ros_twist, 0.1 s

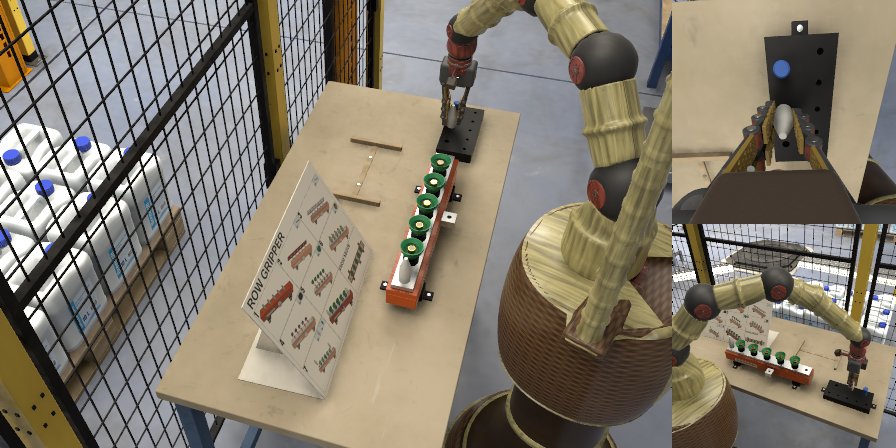R 603 -402 887, 1 0 -100, -94 -33 -1, 23. Base. Camera -142 1054 2136, 44 -54 -72, -79 -61 -2

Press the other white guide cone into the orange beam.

twist: {linear: {x: -0.006, y: 0.006, z: 0.077}, angular: {x: 0.00, y: 0.00, z: 0.00}}
gripper: {position: 0.014}
cmd_vel: {linear: {x: 0.000, y: 0.000}, angular: {z: 0.00}}
